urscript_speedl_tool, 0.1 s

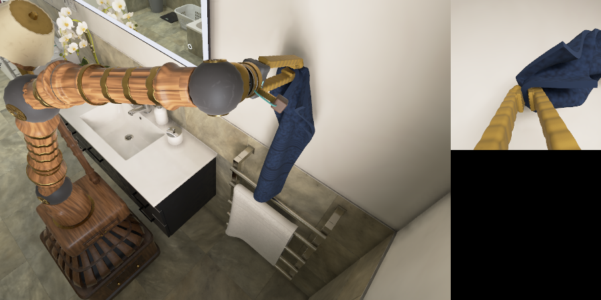R 185 391 608, 60 33 72, -23 94 -24, 5. Camera 2038, 2 77 64, 100 -3 0

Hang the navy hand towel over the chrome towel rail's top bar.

speedl(in_tool([0.131, -0.044, 0.112, 0.17, 0.08, -0.03]), a=5)
rq_move(247)
